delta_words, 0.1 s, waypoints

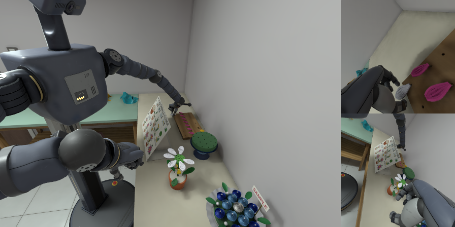R -118 398 297, 0 100 1, 38 0 92, 17, tips 15 24 124, 16 69 125, 6 43 74, -10 40 66, -21 39 60. L 55 763 1205, -24 97 -2, 18 2 -98, 22, tips 15 -21 124, 15 -72 126, 6 -43 74, -10 -40 66, -22 -39 59. Base. Camera 802, 2 53 85, 100 -5 0

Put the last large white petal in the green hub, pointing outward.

R down 1 near 1 tipaway 0 close 1t500501500i500500500m500501499r500500500l501500499 L left 1 down 2 near 1 tipaway 0 close 1t500499500i501500500m500500500r500499499l500500499 B500500501
